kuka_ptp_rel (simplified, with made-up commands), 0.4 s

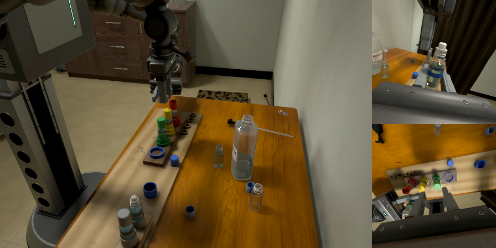R joints 111 4 -113 97 -66 19 -3, 501 -39 205, 0 0 -100, 10 -100 0, 41. L joints 54 42 -96 109 11 15 -126, 458 17 159, 17 -99 0, -99 -17 1, 29. Torso joints 705. Base. Camera 794 -728 590, -26 79 -55, 95 31 -2

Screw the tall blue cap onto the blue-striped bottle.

R: PTP_REL {A1 -7.59, A2 4.10, A3 -6.39, A4 -4.55, A5 4.28, A6 -6.22, A7 -10.64}
L: GRIP(19.2)
